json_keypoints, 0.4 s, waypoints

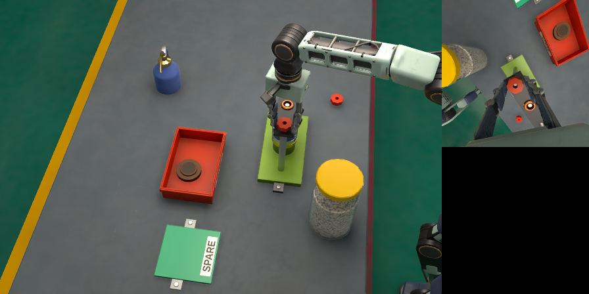R 615 30 240, -1 0 -100, 99 -13 -1, 47. Camera 444 967 1416, 21 -56 -80, -95 -30 -4
{"arm": {"points": [615.3, 29.6, 359.9, 581.6, 33.9, 240.2, 647.6, 25.4, 239.7]}}

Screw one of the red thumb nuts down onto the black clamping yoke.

{"arm": {"points": [614.7, 29.6, 361.1, 590.0, 7.1, 241.1, 638.3, 52.9, 241.0]}}
